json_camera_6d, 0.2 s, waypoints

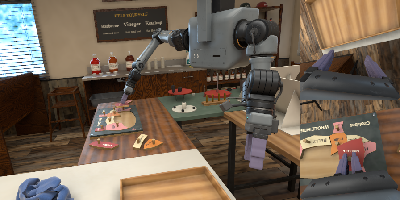R -201 11 1523, -44 89 13, -21 -24 95, 15. L 273 158 549, -15 99 -4, 31 9 95, 94. Base. Camera 487, -7 -96 -26
{"right": {"position": [-0.201, 0.011, 1.523], "rotation": [-0.873, -0.390, -0.293, -0.211, -0.239, 0.948], "gripper": 0.015}, "left": {"position": [0.273, 0.158, 0.549], "rotation": [-0.938, -0.126, 0.323, 0.314, 0.085, 0.945], "gripper": 0.094}, "base": [0.000, 0.000, 0.000]}

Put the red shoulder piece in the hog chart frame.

{"right": {"position": [-0.178, 0.027, 1.493], "rotation": [-0.852, -0.371, -0.370, -0.304, -0.226, 0.925], "gripper": 0.000}, "left": {"position": [0.272, 0.158, 0.549], "rotation": [-0.938, -0.126, 0.324, 0.315, 0.086, 0.945], "gripper": 0.094}, "base": [0.000, 0.000, 0.000]}
